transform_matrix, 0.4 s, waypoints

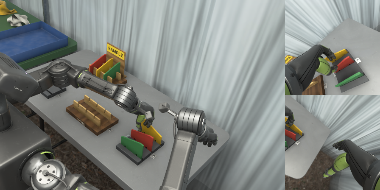R 419 -446 241, 0 -1 -100, 100 -1 0, 96, tips 15 -12 123, 21 106 124, 4 106 125, -13 107 122, -28 104 102. L 498 -186 115, 4 0 -100, -100 6 -4, 23, tips 15 -28 124, 24 -66 126, 7 -66 125, -10 -40 66, -21 -39 60. Base. Camera -253 -701 945, 65 47 -60, 64 -76 11
right matrix: 0.010 1.000 -0.001 0.419 1.000 -0.010 -0.005 -0.446 -0.005 -0.001 -1.000 0.241; gripper: 0.096; thumb: 0.015 -0.012 0.123; index: 0.021 0.106 0.124; middle: 0.004 0.106 0.125; ring: -0.013 0.107 0.122; little: -0.028 0.104 0.102
left matrix: -0.057 -0.998 0.035 0.498 -0.998 0.057 0.002 -0.186 -0.004 -0.035 -0.999 0.115; gripper: 0.023; thumb: 0.015 -0.028 0.124; index: 0.024 -0.066 0.126; middle: 0.007 -0.066 0.125; ring: -0.010 -0.040 0.066; little: -0.021 -0.039 0.060
base: 0.000 0.000 0.000

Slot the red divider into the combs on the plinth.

right matrix: 0.010 1.000 -0.001 0.419 1.000 -0.010 -0.005 -0.445 -0.005 -0.001 -1.000 0.242
left matrix: -0.057 -0.998 0.039 0.499 -0.998 0.057 -0.003 -0.186 0.000 -0.039 -0.999 0.110
